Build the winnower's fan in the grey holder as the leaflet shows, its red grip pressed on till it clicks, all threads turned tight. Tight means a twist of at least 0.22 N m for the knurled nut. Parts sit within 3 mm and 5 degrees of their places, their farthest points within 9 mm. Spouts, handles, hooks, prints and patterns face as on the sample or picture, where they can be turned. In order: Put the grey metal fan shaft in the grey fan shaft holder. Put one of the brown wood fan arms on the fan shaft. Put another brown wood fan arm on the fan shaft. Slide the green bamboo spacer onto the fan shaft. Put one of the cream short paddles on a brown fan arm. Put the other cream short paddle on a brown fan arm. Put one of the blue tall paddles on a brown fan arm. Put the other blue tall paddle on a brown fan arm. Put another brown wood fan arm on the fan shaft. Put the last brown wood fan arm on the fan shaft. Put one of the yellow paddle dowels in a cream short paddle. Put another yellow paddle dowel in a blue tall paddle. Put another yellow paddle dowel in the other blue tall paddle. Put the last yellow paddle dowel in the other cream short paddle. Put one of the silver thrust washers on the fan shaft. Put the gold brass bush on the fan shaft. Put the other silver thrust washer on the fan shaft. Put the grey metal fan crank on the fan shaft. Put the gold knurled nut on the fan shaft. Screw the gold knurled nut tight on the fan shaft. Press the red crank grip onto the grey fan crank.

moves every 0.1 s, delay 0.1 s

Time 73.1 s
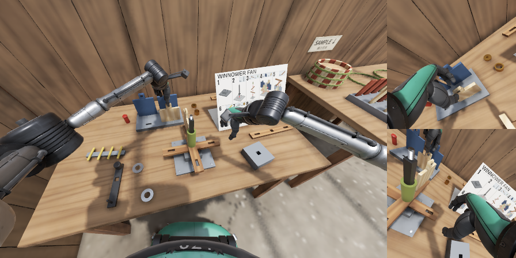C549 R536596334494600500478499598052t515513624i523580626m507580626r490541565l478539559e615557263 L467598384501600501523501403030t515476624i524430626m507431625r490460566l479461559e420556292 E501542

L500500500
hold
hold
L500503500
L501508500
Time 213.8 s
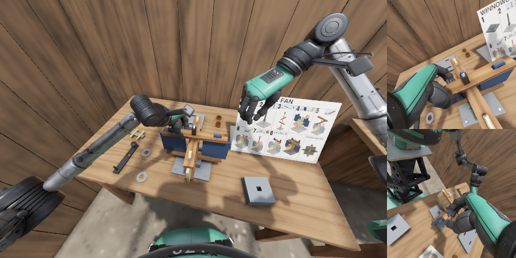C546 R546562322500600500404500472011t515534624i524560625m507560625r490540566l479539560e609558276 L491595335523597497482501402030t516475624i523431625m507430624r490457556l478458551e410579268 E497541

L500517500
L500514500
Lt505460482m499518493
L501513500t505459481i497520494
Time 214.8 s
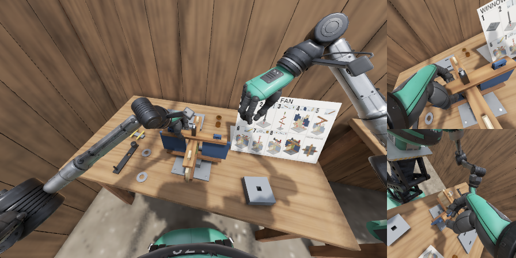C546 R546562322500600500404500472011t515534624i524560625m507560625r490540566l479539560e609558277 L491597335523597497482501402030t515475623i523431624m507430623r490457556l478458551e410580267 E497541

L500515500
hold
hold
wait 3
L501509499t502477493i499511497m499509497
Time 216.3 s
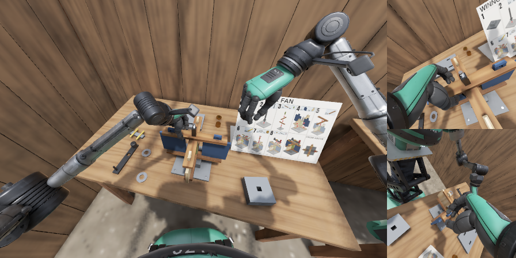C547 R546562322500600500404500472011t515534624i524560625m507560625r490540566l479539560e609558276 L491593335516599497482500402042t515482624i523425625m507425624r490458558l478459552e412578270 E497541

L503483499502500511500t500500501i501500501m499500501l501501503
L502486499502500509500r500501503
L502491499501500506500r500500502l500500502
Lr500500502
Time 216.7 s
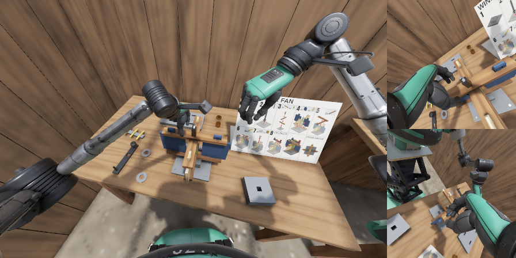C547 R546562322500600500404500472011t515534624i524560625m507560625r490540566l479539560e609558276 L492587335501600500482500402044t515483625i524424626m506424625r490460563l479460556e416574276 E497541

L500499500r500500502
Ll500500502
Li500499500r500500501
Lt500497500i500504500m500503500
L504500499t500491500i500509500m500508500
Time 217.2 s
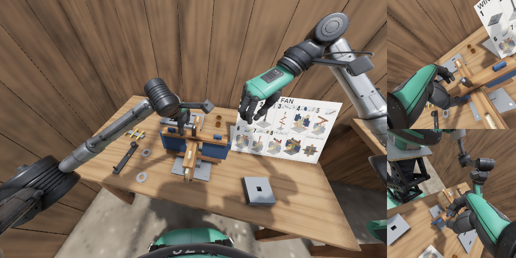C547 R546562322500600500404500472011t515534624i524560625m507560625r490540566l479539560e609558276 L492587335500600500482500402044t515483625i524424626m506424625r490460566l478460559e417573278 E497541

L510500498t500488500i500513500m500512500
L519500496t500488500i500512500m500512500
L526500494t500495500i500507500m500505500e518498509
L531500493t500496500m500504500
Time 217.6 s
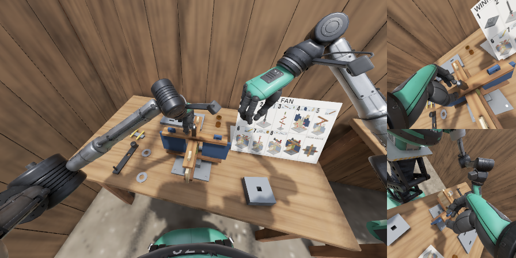C547 R546562322500600500404500472011t515534624i524560625m507560625r490540566l479539560e609558276 L497587334500600500482500402017t515470625i524438626m506437625r490460566l478460559e420573279 E497541

L532499493t500497499i500503499m500502499
L532500493t501490497i499506498m500505498r500500498l501500499
L531501493t501486495i499509497m500508497r500500497l501500497e521494510
L524505495i499505498m500506498r500500497e512490510
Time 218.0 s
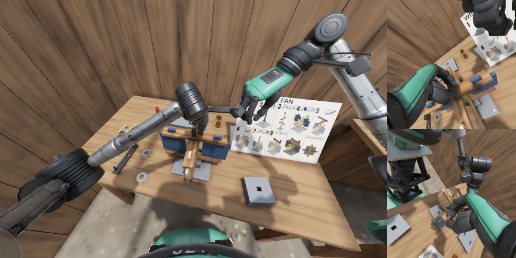C547 R546562322500600500404500472011t515534624i524560625m507560625r490540566l479539560e609558276 L510587331500600500482500402006t516463623i523443625m506441624r490460565l479460559e430573283 E497541

L516509497r500500497l501500497e506494506
L508510498t499509504i501494502m500495503r500500502l500500502
L503509499t499510504m500495503r500500502l500501503
L500508500
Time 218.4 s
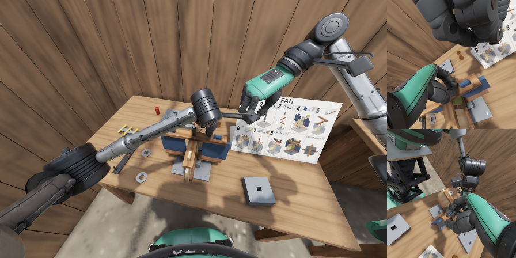C547 R546562322500600500404500472011t515534624i524560625m507560625r490540566l479539560e609558276 L516591330500600500482500402003t515461623i523443625m506443625r490460564l479461557e434571285 E497541

L499508500r500500502
L499508500
L499509499i500499500
L499512500500500501500m501499500
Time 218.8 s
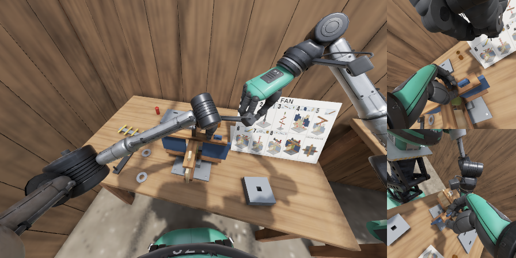C547 R546562322500600500404500472011t515534624i524560625m507560625r490540566l479539560e609558276 L516593330501600500482500402010t515465624i524441625m506441625r490460566l479461559e434572285 E497541

L499514500m501498500
L498516501
L498517501t499502500
hold
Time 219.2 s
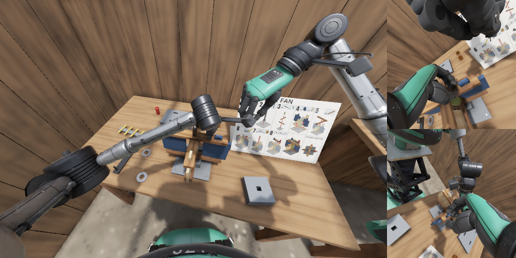C546 R546562322500600500404500472011t515534624i524560625m507560625r490540566l479539560e609558277 L517593330501600501482501402010t516465624i524440625m507441625r490460566l479461559e434572285 E497541

Lt499503501
hold
Lt500495499i499503499m499502499r500499499l500499499
L497516501t501489497i499506498m499505498r500500497l500500498
L497512501t501486495i499507497m499507497l501500497
L497505502t501487496i499506498r500500497l501499497
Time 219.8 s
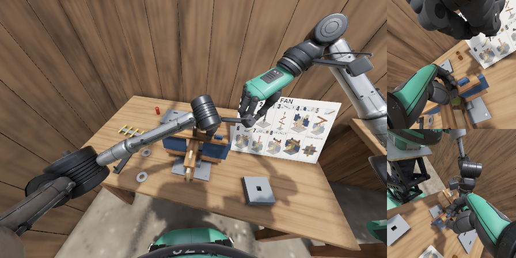C546 R546562322500600500404500472011t515534624i524560625m507560625r490540566l479539560e609558277 L517593330501600501482501402003t516462622i523444624m506444623r490460564l479461558e434572285 E497541

L498492503t500492498r500500497l501499497
L498477500t500496499i500501501r500500497e499483510
L498461497t499511503i501494502m501493503r500500502l500500502e497470516
L495452496r500501503e494461518
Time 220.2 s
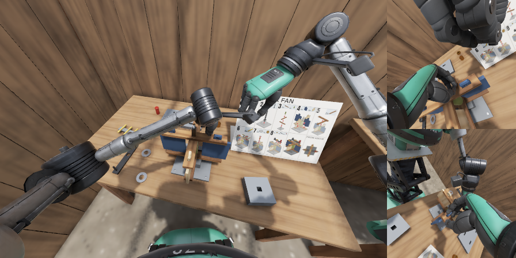C547 R546562322500600500404500472011t515534624i524560625m507560625r490540566l479539560e609558275 L516588329500600500482500402000t516455621i523445624m506447622r491460561l479460555e434570285 E497541

L491448497t499509503e494464515
L486449501i500499501r500500502l500500502e494470511
L480457506
L476466509l500500502e484479503
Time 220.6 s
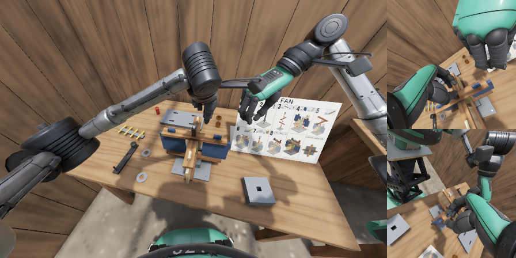C547 R546562322500600500404500472011t515534624i524560625m507560625r490540566l479539560e609558276 L511567330500600500482500402011t515466624i524440625m506440625r491461565l479460558e431556292 E497541

L473482511r499499501l500501501e477483499
L472496512e474491494
L472514514
L472528514
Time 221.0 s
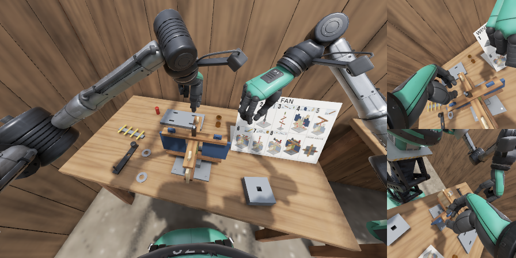C547 R546562322500600500404500472011t515534624i524560625m507560625r490540566l479539560e609558276 L500561334500600500482500402011t515466624i524440626m506440625r490460566l479461559e423550292 E497541

L473540513
L475543512
L479540510
L483533507
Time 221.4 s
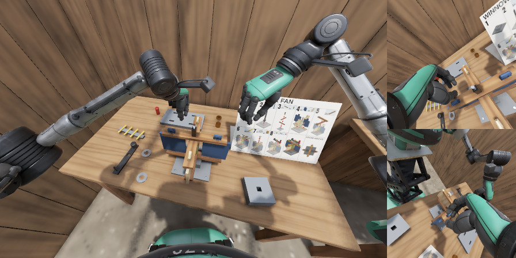C547 R546562322500600500404500472011t515534624i524560625m507560625r490540566l479539560e609558276 L490577339500600500482500402011t515466624i524440626m506440625r490460566l479461559e413556285 E497541

L487522505e490512488
L490512503
L495504502
L498501501
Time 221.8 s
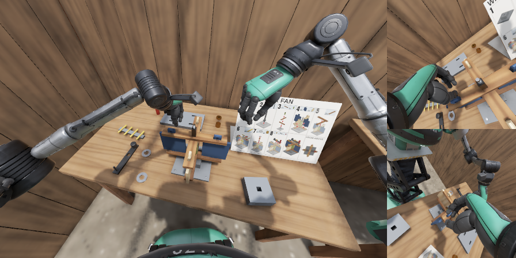C547 R546562322500600500404500472011t515534624i524560625m507560625r490540566l479539560e609558276 L485585341500600500482500402011t515466624i524440626m506440625r490460566l479461559e408561280 E497541

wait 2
Lt500502500i500498500m500501500
Lt500511502i499486503m499506496
Lt500527502i499470502m499517476
Lt500538500i496463499m499517459
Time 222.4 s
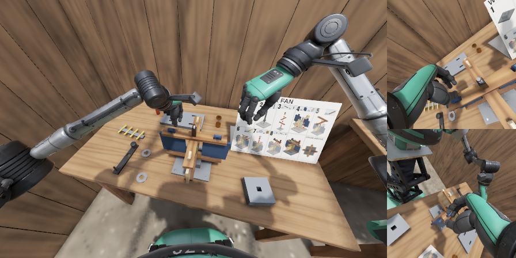C547 R546562322500600500404500472011t515534624i524560625m507560625r490540566l479539560e609558276 L485586341500600500482500402016t515469625i524436627m506442624r490460566l479461559e408561279 E497541

Lt501534497i493470496m501506461
Lm501500478
Li495494498
Lt500503499i498497499m500500496
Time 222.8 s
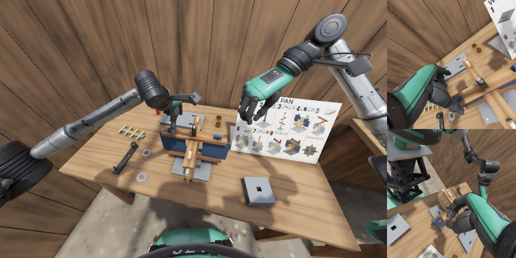C547 R546562322500600500404500472011t515534624i524560625m507560625r490540566l479539560e609558276 L485586341500600500482500402067t515509624i517397625m506457579r490460566l479461559e408561279 E497541

Lm500499497
hold
L497500499t500490501i500505501
L493501499500499499500t500485501i500510501
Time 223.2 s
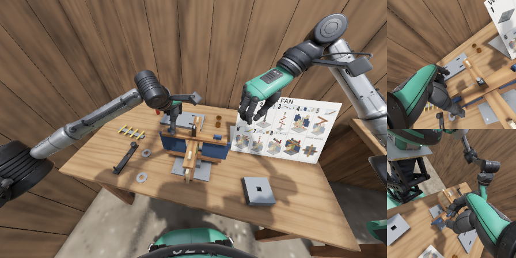C547 R546562322500600500404500472011t515534624i524560625m507560625r490540566l479539560e609558276 L485586341500600500482500402072t515512623i515395624m506456575r490460566l479461559e408561279 E497541

L484501498500496498500t500485501i500512501
L474502496500491497500t500488500i500509499
L464503495499487496500t500487500i500510500
L458505496499484495500t500486500i500512500
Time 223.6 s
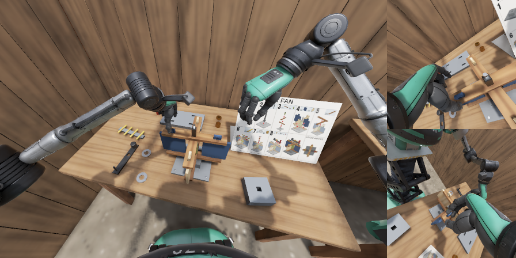C547 R546562322500600500404500472011t515534624i524560625m507560625r490540566l479539560e609558276 L479586340502600500488500401047t515495624i515409625m506456574r490460566l479461559e403562276 E497541

L456507499500483495500t500488500i500512500
L457509502501482495500t500490500i500511500
L460511505501482494500t500492500i500512500
L463513508501482494500t500502500i500503500e485497481
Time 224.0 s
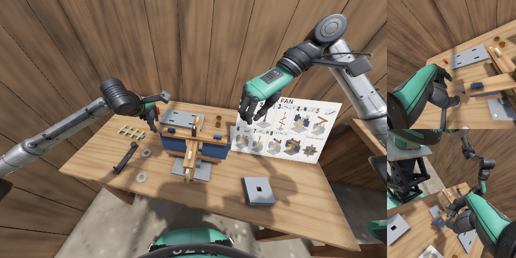C547 R546562322500600500404500472011t515534624i524560625m507560625r490540566l479539560e609558276 L462589340509600502512501401025t515480625i515423625m506456574r490460566l479461559e394562265 E497541

L466515510501481494500t501489497i501513497m500500498r500500499l500500499e488498485
L468517512502481494500t500499500i500503500m500500499r501500500l501500500
L470519513502481495500t499497500i499503500m500500501
L471519514503482495500t500494499i500506499m500500501
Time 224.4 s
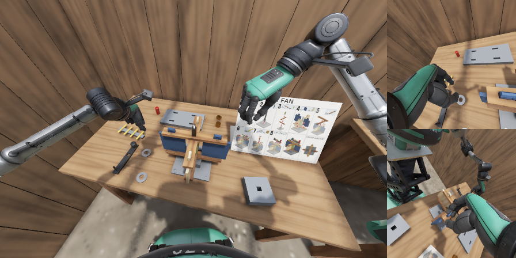C547 R546562322500600500404500472011t515534624i524560625m507560625r490540566l479539560e609558276 L448594343517598507537500407012t516472623i516435624m506456573r490460565l479461559e389561258 E497541

L473521514503482495500t502475492i504525491m500500497r499500498l500499498
L475523515504482495500t500498500i500502500m500499500r499500500l499500500
L476523517504481496500t499509503i498490503m500500501l500500501
L477524518504481496500
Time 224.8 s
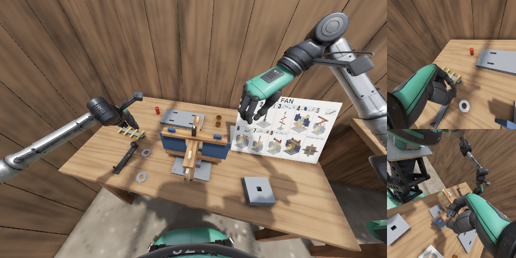C547 R546562322500600500404500472011t515534624i524560625m507560625r490540566l479539560e609558276 L437603350522596516560500420000t516460621i518447621m506456572r490460565l479461558e388564255 E497541

L477526518504481496500
L477527518505482496500t500502500
L476529518505482497500
L475530519506482497500e513511506
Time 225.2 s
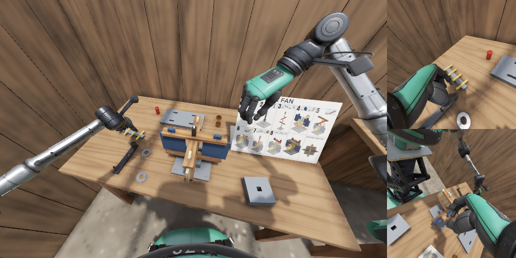C547 R546562322500600500404500472011t515534624i524560625m507560625r490540566l479539560e609558276 L427613358522594527579500438013t515473625i515434625m506456574r490460566l479461560e392569256 E497541

L475529517505483498500e513509507
L475525515504485498500
L479519511503490499500
L484511507502495500500
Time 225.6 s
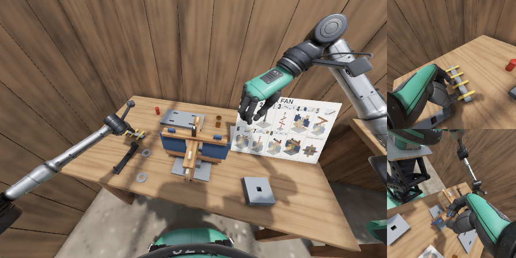C547 R546562322500600500404500472011t515534624i524560625m507560625r490540566l479539560e609558276 L416625366518591538591500458013t515473624i515434625m506456574r490460566l479461560e397574259 E497541

L491505504
hold
L499500500
L500500500
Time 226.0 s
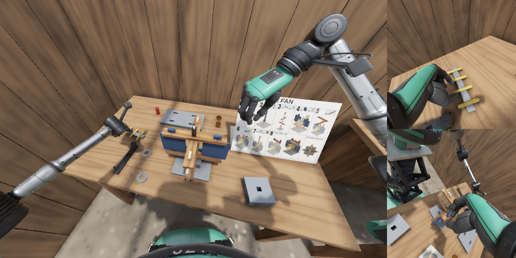C547 R546562322500600500404500472011t515534624i524560625m507560625r490540566l479539560e609558276 L412628368516590540593500462013t515473624i515434625m506456574r490460566l479461560e399575260 E497541

hold
hold
hold
L498499501
L497499503
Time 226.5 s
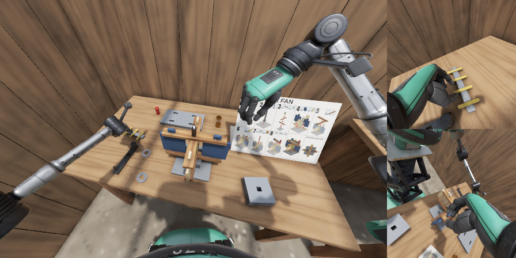C547 R546562322500600500404500472011t515534624i524560625m507560625r490540566l479539560e609558276 L412628368516590540593501462013t515473624i515434625m506456574r490460566l479461560e399575260 E497541

L496499505
L497499504
L497499503
L499499501501500500500
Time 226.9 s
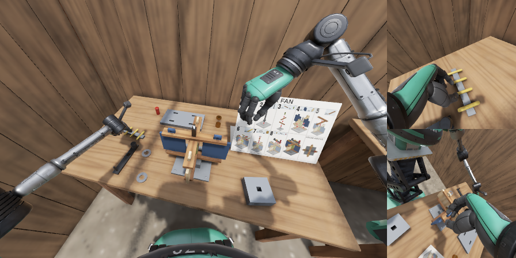C547 R546562322500600500404500472011t515534624i524560625m507560625r490540566l479539560e609558276 L410628370516590540593501462013t515473624i515434625m506456574r490460566l479461560e399575260 E497541

hold
L500500500
hold
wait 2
L500503500
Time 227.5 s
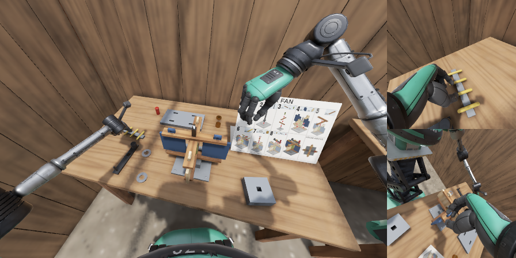C547 R546562322500600500404500472011t515534624i524560625m507560625r490540566l479539560e609558276 L410628370516590541593501462013t515473624i515434625m506456574r490460566l479461560e399575260 E497541

L501507500500501500500
L501514500
L501520501
L501523501500501500500
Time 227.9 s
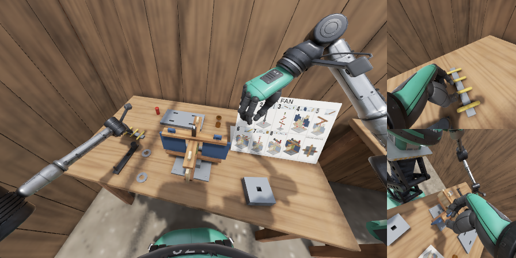C547 R546562322500600500404500472011t515534624i524560625m507560625r490540566l479539560e609558276 L410632370516590541592501461013t515473624i515434625m506456574r490460566l479461560e400575261 E497541

L500522500
L500516499
L500510500
L500504500
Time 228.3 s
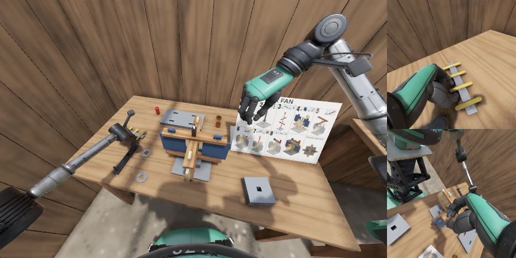C547 R546562322500600500404500472011t515534624i524560625m507560625r490540566l479539560e609558276 L410640370517590541592501460013t515473624i515434625m506456574r490460566l479461560e403578261 E497541

hold
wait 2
Lt500495500i500505500
hold
Lt500495500i500505500
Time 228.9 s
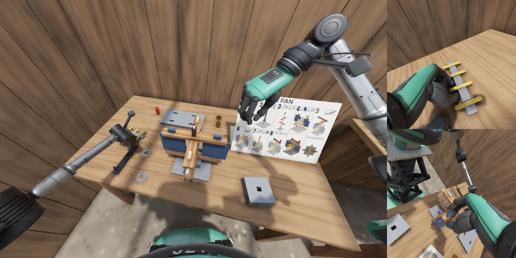C547 R546562322500600500404500472011t515534624i524560625m507560625r490540566l479539560e609558276 L410641370517590541592501461011t515472624i515435625m506456574r490460566l479461560e403579261 E497541

Lt500496500i501505500
Lt500496500i501505500
Lt500496500i501505500
Lt500496500i500505500
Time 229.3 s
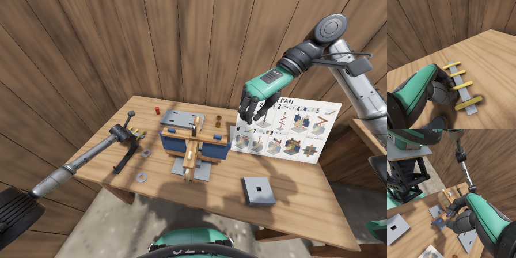C547 R546562322500600500404500472011t515534624i524560625m507560625r490540566l479539560e609558276 L410641370517590541592501461002t515466624i516442626m506456574r490460566l479461560e403579261 E497541

Lt500497499i500503499
Lt501493498i501507497m500500498r500500498l500500498
Lt501492497i502509496m500500497r500500497
Lt501491497i502510497m500500497l501500497
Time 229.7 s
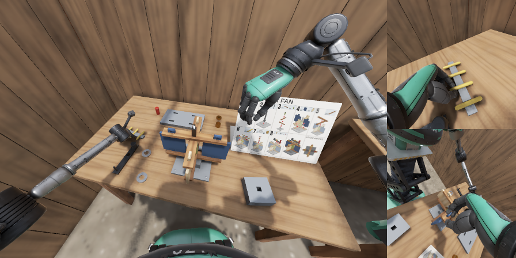C547 R546562322500600500404500472011t515534624i524560625m507560625r490540566l479539560e609558276 L410641370517590541592501461000t515465625i516444626m506456574r490460565l479461559e403579261 E497541

Li501509497m500500497r500500497
Lm500500497r500500497l501499498
Lm500500497l500500498
Lm500500497r500500497l500500498
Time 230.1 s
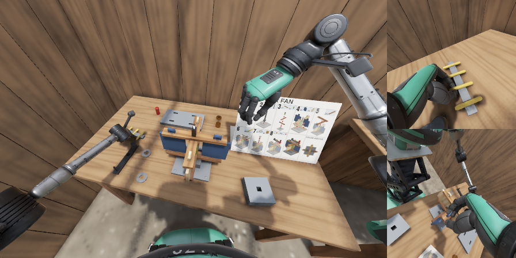C547 R546562322500600500404500472011t515534624i524560625m507560625r490540566l479539560e609558276 L410641370517590541592501461000t515464624i516444625m506456570r490460562l479461556e403579261 E497541

L500497500
L500492500m500500497r500499497l500499498
L501483499499502500500e491492500
L504473499499506500500m500500497r500499498l500499498
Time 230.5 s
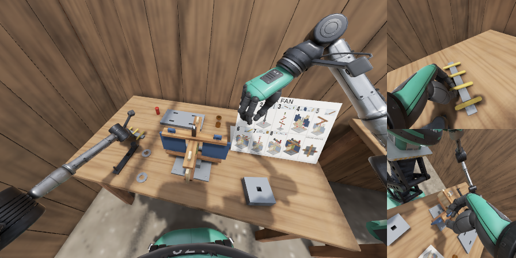C547 R546562322500600500404500472011t515534624i524560625m507560625r490540566l479539560e609558276 L410640370517590541592501461000t515464624i516444625m506456566r490460559l479460553e403578261 E497541

L510464498498511501500
L518458496498515501500
L523456495498518502500m500499499r500499499l500499499
L526459495497520502500
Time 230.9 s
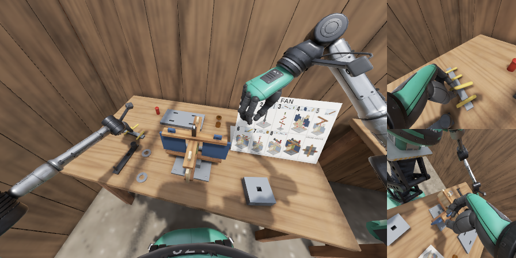C547 R546562322500600500404500472011t515534624i524560625m507560625r490540566l479539560e609558276 L415626369521591536586501449000t515464624i516444625m507456564r490459557l478459552e397573259 E497541

L528463494497520502500e488483501
L529466495498520502500r499498499
L529470495498519502500
L531473496498519502500
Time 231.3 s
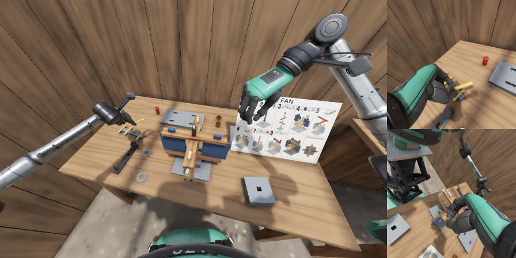C547 R546562322500600500404500472011t515534624i524560625m507560625r490540566l479539560e609558276 L426611367526593527569502427000t515464624i516444625m507455563r490458556l478458551e392567259 E497541

L533474496498520502500
L535477496498520502500
L535479496498519503500
L537482497499519503500
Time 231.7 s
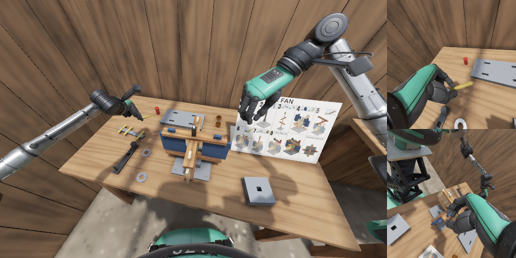C547 R546562322500600500404500472011t515534624i524560625m507560625r490540566l479539560e609558276 L439600365529594516546501411000t515464624i516444625m507455563r489457555l478458551e392564262 E497541

L539484498499520502500
L540486498499520502500e511495516
L542487498500519503500e513494518
L544488498500519503500
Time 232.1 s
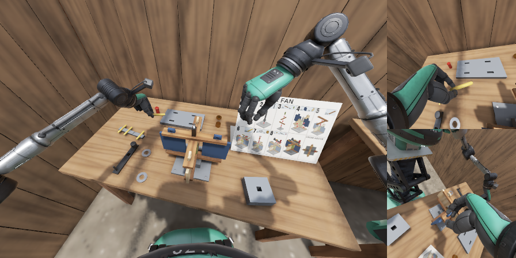C547 R546562322500600500404500472011t515534624i524560625m507560625r490540566l479539560e609558276 L455594363528596507520501402000t515464624i516444625m507455563r489457555l478458551e396562268 E497541

L546491496500519503500
L548492495500519503500
L547497494500518502500
L543501494500515502500
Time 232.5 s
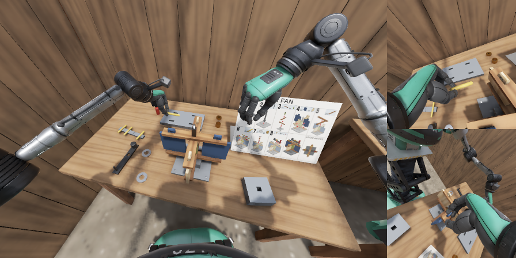C547 R546562322500600500404500472011t515534624i524560625m507560625r490540566l479539560e609558276 L473590362524597499493501400000t515464624i516444625m507455563r489457555l478458551e404561276 E497541

L532505494500510501500
L521504496501505501500
L510503498
L504501499
